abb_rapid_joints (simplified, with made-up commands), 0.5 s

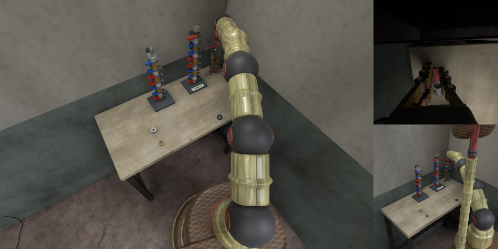R joints 15 59 12 35 1 73 58, 835 -207 739, 0 1 -100, -96 -29 0, 13. Torso joints 22. Base. Camera 47 172 1498, 50 -13 -85, -25 -97 0
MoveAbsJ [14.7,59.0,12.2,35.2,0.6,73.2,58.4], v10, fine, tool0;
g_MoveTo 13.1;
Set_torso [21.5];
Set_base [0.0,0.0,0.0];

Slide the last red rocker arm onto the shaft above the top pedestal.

MoveAbsJ [14.9,55.8,9.1,35.1,1.1,80.1,57.6], v200, fine, tool0;
g_MoveTo 7.0;
Set_base [0.1,-0.1,0.0];
